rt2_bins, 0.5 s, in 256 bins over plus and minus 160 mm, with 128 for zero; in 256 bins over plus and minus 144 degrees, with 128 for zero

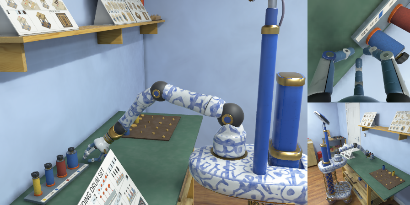R 796 -62 40, 72 25 -65, 61 21 76, 24, tips 0 -21 146, 17 10 146, -17 10 146. Base. Camera 42 1273 772, 26 -92 -28, -96 -26 -3

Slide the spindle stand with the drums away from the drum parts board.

0 131 136 119 128 128 128 210 128 128 128 128 128 128 128 128 128 128 128 128
